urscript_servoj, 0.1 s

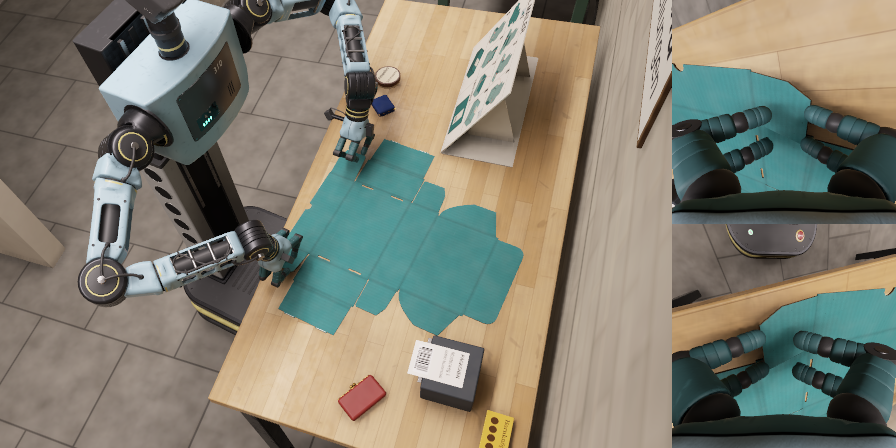R joints 43 67 -67 124 75 -66 -37, 359 -172 824, 0 33 -94, 1 94 33, 23, tips 19 -23 108, 19 16 105, -19 16 105, -19 -23 108. L joints 41 67 -66 124 75 -67 -38, 361 174 823, 0 -33 -94, 0 94 -33, 27, tips 19 25 110, 19 -18 107, -19 -18 107, -19 25 109. Torso joints 687. Base. Camera 931 -696 2119, -33 43 -84, 87 47 -10
servoj([0.7483, 1.1671, -1.1780, 2.1698, 1.3127, -1.1576, -0.6472]) # right
rq_move(203) # right
set_thumb([0.019, -0.023, 0.108]) # right
set_index([0.019, 0.016, 0.105]) # right
set_middle([-0.019, 0.016, 0.105]) # right
set_ring([-0.019, -0.023, 0.108]) # right
servoj([0.7197, 1.1646, -1.1451, 2.1635, 1.3118, -1.1667, -0.6679]) # left
rq_move(193) # left
set_thumb([0.019, 0.025, 0.110]) # left
set_index([0.019, -0.018, 0.107]) # left
set_middle([-0.019, -0.018, 0.107]) # left
set_ring([-0.019, 0.025, 0.109]) # left
set_torso([0.687])
set_base([0.000, 0.000, 0.0000])

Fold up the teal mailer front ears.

servoj([0.7999, 1.1272, -1.1516, 2.2138, 1.3383, -1.2287, -0.5756]) # right
rq_move(228) # right
set_thumb([0.019, -0.017, 0.106]) # right
set_index([0.019, 0.013, 0.104]) # right
set_middle([-0.019, 0.013, 0.104]) # right
set_ring([-0.019, -0.013, 0.104]) # right
servoj([0.7900, 1.1314, -1.1388, 2.2065, 1.3430, -1.2299, -0.5962]) # left
rq_move(219) # left
set_thumb([0.019, 0.019, 0.107]) # left
set_index([0.019, -0.015, 0.106]) # left
set_middle([-0.019, -0.015, 0.106]) # left
set_ring([-0.019, 0.016, 0.105]) # left
set_torso([0.688])
set_base([0.000, 0.000, 0.0002])
